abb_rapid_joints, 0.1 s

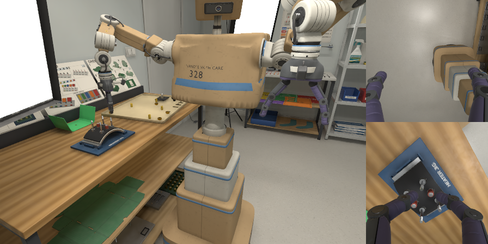R joints -20 118 16 128 -67 15 90, 277 -436 164, 0 0 -100, 64 77 0, 27, tips 0 -22 146, 0 22 146. L joints 144 35 -134 100 -75 39 -126, 390 332 284, 0 0 -100, 0 -100 0, 126, tips 0 75 146, 0 -74 147. Torso joints 499. Base. Camera 986 300 485, -83 -41 -38, -44 90 -2
T_ROB_R: MoveAbsJ [-20.5,118.0,16.0,127.9,-67.3,15.2,90.2], vmax, fine, tool0;
T_ROB_R: g_MoveTo 27.3;
T_ROB_R: Set_thumb [0.0,-22.3,146.1];
T_ROB_R: Set_index [0.0,21.7,146.5];
T_ROB_L: MoveAbsJ [143.8,34.8,-133.6,100.1,-74.8,38.8,-125.9], vmax, fine, tool0;
T_ROB_L: g_MoveTo 126.1;
T_ROB_L: Set_thumb [0.0,74.6,146.0];
T_ROB_L: Set_index [0.0,-74.0,146.6];
Set_torso [498.9];
Set_base [0.0,0.0,0.0];

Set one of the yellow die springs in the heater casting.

T_ROB_R: MoveAbsJ [-19.5,117.5,15.6,128.7,-67.7,15.0,90.4], vmax, fine, tool0;
T_ROB_R: g_MoveTo 27.1;
T_ROB_R: Set_index [0.0,21.8,146.4];
T_ROB_L: MoveAbsJ [144.4,35.4,-133.4,101.1,-74.9,38.6,-125.4], vmax, fine, tool0;
Set_base [-21.2,0.0,0.0];
